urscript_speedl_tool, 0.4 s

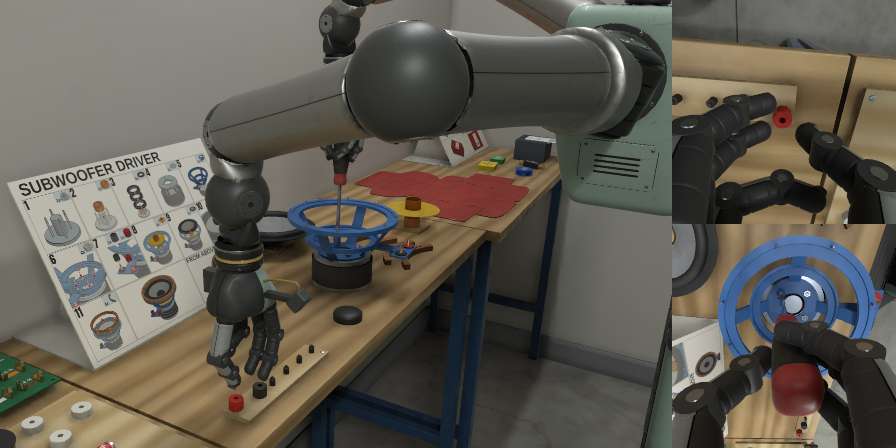R 13 272 1236, 2 100 -7, 95 -5 -31, 25, tips 0 -16 147, 23 3 143, 0 26 151, -23 4 143. L -108 458 748, 1 100 -1, -48 0 -88, 18, tips 0 18 145, 23 -15 147, 0 -17 146, -23 20 108. Base. Camera 1380, 1 32 95, 100 -3 0

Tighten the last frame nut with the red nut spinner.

speedl(in_tool([0.002, 0.000, -0.001, 0.03, -0.02, 0.46]), a=5) # right
rq_move(236) # right
set_thumb([0.000, 0.005, -0.004]) # right
set_index([0.000, 0.000, 0.000]) # right
set_middle([0.000, 0.002, 0.001]) # right
set_ring([0.000, -0.004, -0.001]) # right
speedl(in_tool([0.000, 0.000, 0.000, 0.00, 0.00, 0.00]), a=5) # left
rq_move(219) # left
set_thumb([0.000, 0.000, 0.000]) # left
set_index([0.000, 0.000, 0.000]) # left
set_middle([0.000, 0.000, 0.000]) # left
set_ring([0.000, 0.000, 0.000]) # left
set_base([0.000, 0.000, 0.000])
